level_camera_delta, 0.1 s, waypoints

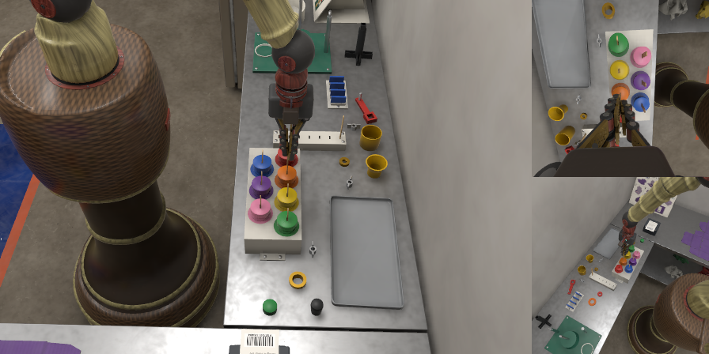R 49 907 809, 0 100 0, -100 0 2, 1. Camera 1093, 0 78 62, 100 0 0

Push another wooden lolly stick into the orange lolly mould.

R500517501500500500499
